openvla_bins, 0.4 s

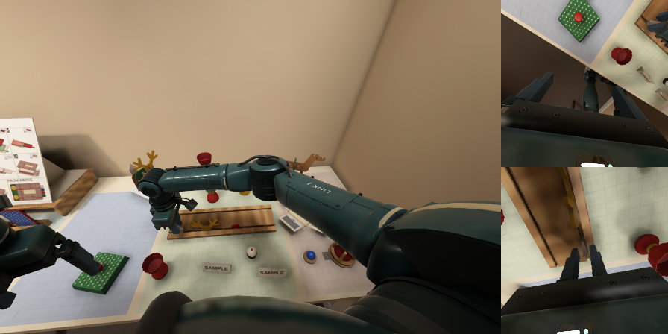R -250 203 569, 0 78 63, 7 62 -78, 20. L -351 203 294, 0 78 63, 92 -25 31, 110. Base. Head -24 39. Camera 561, 0 -78 -63

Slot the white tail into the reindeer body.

128 129 128 128 128 128 1 128 128 128 128 128 128 255 128 128 128 128 128
